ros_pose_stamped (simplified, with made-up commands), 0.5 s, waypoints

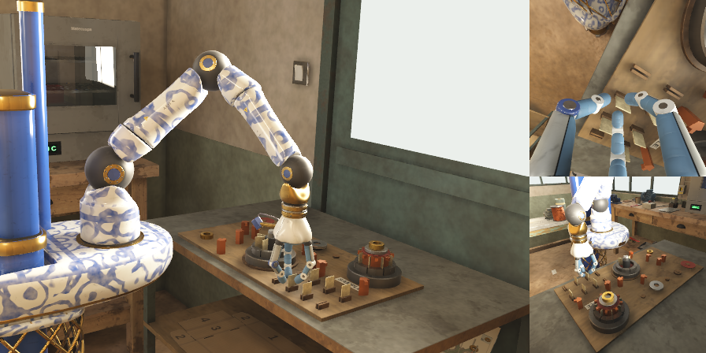R 366 -317 49, 0 0 -100, 100 -2 0, 24, tips 0 -20 146, 18 10 147, -17 10 146. Base. Camera -486 -1284 583, 60 76 -23, 79 -61 5
pose: {position: {x: 0.3664, y: -0.3169, z: 0.0492}, orientation: {x: -0.714, y: -0.700, z: 0.000, w: 0.001}}
gripper: {position: 0.0240}
thumb: {thumb_x: 0.0000, thumb_y: -0.0203, thumb_z: 0.1462}
index: {index_x: 0.0176, index_y: 0.0101, index_z: 0.1466}
middle: {middle_x: -0.0169, middle_y: 0.0096, middle_z: 0.1463}
base: {forward: 0.0000, left: 0.0000, turn_left: 0.000}

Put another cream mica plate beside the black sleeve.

pose: {position: {x: 0.3664, y: -0.3168, z: 0.0496}, orientation: {x: -0.714, y: -0.700, z: 0.000, w: 0.002}}
gripper: {position: 0.0096}
thumb: {thumb_x: 0.0000, thumb_y: -0.0153, thumb_z: 0.1462}
index: {index_x: 0.0076, index_y: 0.0041, index_z: 0.1456}
middle: {middle_x: -0.0069, middle_y: 0.0046, middle_z: 0.1453}
base: {forward: 0.0002, left: 0.0000, turn_left: 0.000}
